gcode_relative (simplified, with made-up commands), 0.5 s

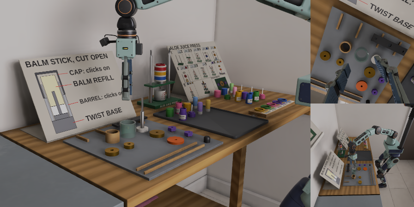R 586 385 166, 0 0 -100, 65 -76 -1, 68. Base. Camera -276 1187 441, 65 -71 -26, -74 -68 1

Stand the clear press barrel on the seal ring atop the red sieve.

G91 G1 X-3.6 Y1.8 Z-59.5
